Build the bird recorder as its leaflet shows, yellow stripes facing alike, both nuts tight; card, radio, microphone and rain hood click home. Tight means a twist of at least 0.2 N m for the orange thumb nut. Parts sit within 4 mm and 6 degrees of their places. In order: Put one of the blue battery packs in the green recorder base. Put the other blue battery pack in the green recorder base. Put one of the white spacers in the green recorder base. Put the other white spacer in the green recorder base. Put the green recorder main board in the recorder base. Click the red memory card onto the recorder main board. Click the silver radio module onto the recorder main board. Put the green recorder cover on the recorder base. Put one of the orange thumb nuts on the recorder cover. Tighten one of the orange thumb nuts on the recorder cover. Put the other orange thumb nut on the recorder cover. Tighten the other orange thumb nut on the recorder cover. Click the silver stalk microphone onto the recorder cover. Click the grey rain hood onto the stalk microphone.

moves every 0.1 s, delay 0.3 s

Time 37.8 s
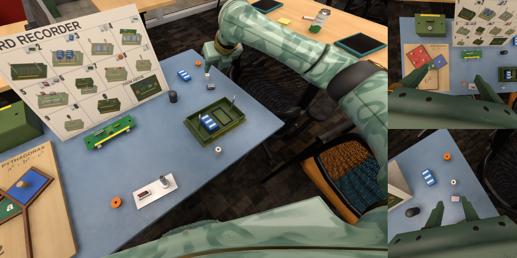C557 R516588376485590542594500535042e584555317 L405529277487594532593500538110e369511213

R458508523500490500511
R465523519501490500500
R475535513501491501500
R486538508501492501500
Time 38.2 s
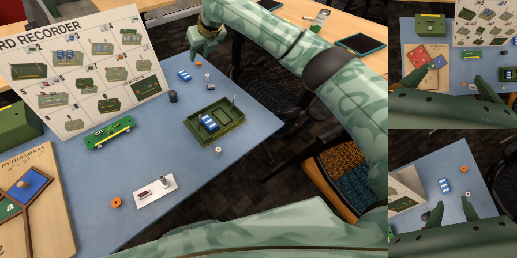C557 R500586386480590538588500548047e566552321 L405529277487594532593500538110e369511213

R494532503501494500500
R498519500501496500500
R500507500
hold
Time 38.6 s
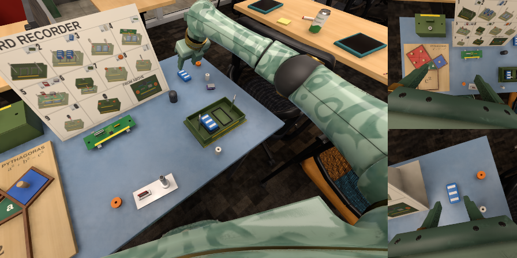C557 R492600390475590535582500558053e557558319 L405529277487594532593500538110e369511213

R501500499
hold
hold
R496508508
